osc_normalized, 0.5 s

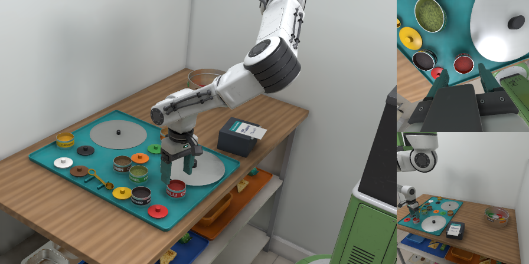R 432 283 82, 0 0 -100, -23 -97 0, 72. Base. Camera -203 1237 893, 45 -74 -50, -82 -56 10

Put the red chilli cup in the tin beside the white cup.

[0.000, -0.015, -0.098, 0.000, 0.000, 0.000, -0.53, 0.000, 0.000, 0.000]
